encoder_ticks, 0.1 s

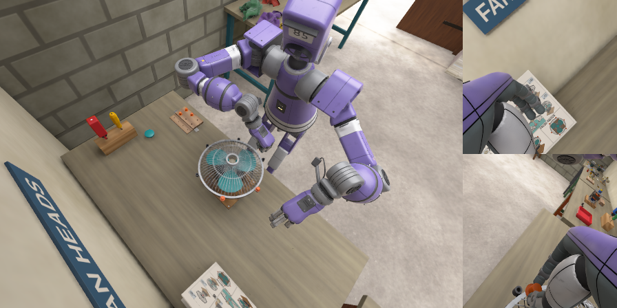R joints 100 27 -85 130 80 -58 10, 271 82 255, -2 0 -100, -7 100 0, 2, tips 15 34 124, 16 58 126, 7 45 63, -10 42 56. L joints 56 62 -8 115 69 -88 14, 478 321 359, 10 -3 -99, -96 25 -10, 64, tips 15 -7 124, 24 -86 125, 7 -87 125, -10 -40 66. Torso joints 492. Base. Camera 760 291 1040, -41 -30 -86, -70 71 8
3184,2356,1077,3526,2961,1383,2160,2,15,34,124,16,58,126,7,45,63,-10,42,56,2687,2755,1960,3353,2834,1052,2213,64,15,-7,124,24,-86,125,7,-87,125,-10,-40,66,492,0,0,2048

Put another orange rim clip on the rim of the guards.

3138,2308,1031,3529,2790,1376,2317,0,16,44,121,17,49,123,7,44,63,-10,43,56,2688,2754,1960,3354,2834,1051,2214,65,15,-7,124,24,-85,125,7,-87,125,-10,-40,66,492,0,0,2048
